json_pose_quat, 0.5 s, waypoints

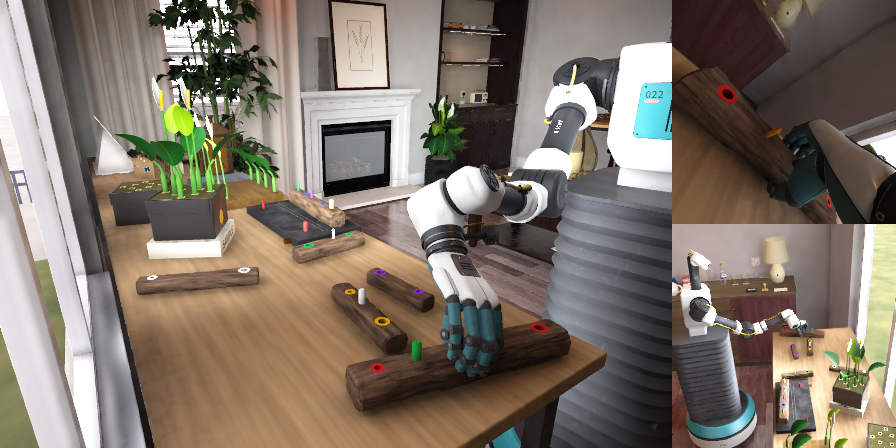R 692 -38 29, 33 9 -94, 32 92 20, 49, tips 16 15 124, 21 79 125, 4 80 125, -12 77 121, -27 76 109. Base. Camera 1129 211 383, -62 -72 -32, -76 65 -2
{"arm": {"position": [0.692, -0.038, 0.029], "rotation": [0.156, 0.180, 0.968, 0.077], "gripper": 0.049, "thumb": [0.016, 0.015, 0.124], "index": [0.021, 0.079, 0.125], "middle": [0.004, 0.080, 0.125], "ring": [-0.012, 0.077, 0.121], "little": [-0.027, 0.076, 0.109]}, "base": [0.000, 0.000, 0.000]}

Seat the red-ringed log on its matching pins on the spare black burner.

{"arm": {"position": [0.692, -0.070, 0.079], "rotation": [0.161, 0.209, 0.962, 0.073], "gripper": 0.035, "thumb": [0.017, 0.047, 0.116], "index": [0.021, 0.061, 0.122], "middle": [0.004, 0.069, 0.123], "ring": [-0.012, 0.073, 0.121], "little": [-0.027, 0.075, 0.109]}}
